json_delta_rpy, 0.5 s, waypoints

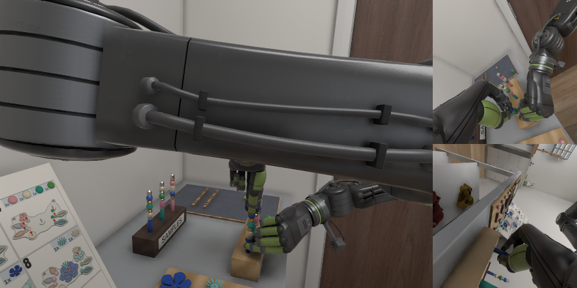R 428 279 70, 46 81 -37, -87 50 1, 0, tips 16 37 124, 16 57 125, 7 45 63, -10 43 56, -22 42 51. L 428 281 155, -1 2 -100, -91 41 2, 3, tips 16 -37 124, 24 -55 126, 6 -55 125, -10 -41 57, -22 -41 51. Base. Camera -65 479 404, 95 -22 -21, -22 -97 3

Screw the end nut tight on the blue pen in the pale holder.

{"right": {"position": {"x": -1.0, "y": -0.9, "z": 0.1}, "rotation": {"roll": 0.0, "pitch": 0.0, "yaw": 0.1}, "thumb": {"thumb_x": 2.2, "thumb_y": 15.1, "thumb_z": -5.1}, "index": {"index_x": 2.9, "index_y": -13.7, "index_z": -4.7}, "middle": {"middle_x": -0.1, "middle_y": -0.5, "middle_z": 0.6}, "ring": {"ring_x": -0.3, "ring_y": -0.5, "ring_z": 0.4}, "little": {"little_x": 0.5, "little_y": -0.5, "little_z": 1.0}}, "left": {"position": {"x": 0.7, "y": 1.1, "z": -0.2}, "rotation": {"roll": -1.3, "pitch": 0.4, "yaw": -42.3}, "grip": 0.00, "thumb": {"thumb_x": -1.0, "thumb_y": -10.0, "thumb_z": -3.0}, "index": {"index_x": -1.4, "index_y": 5.7, "index_z": -2.0}, "middle": {"middle_x": -0.4, "middle_y": 3.4, "middle_z": -1.7}, "ring": {"ring_x": -0.5, "ring_y": -2.4, "ring_z": -1.4}, "little": {"little_x": 0.1, "little_y": -0.6, "little_z": -0.3}}, "base": {"forward": -0.2, "left": 0.0, "turn_left": 0.0}}
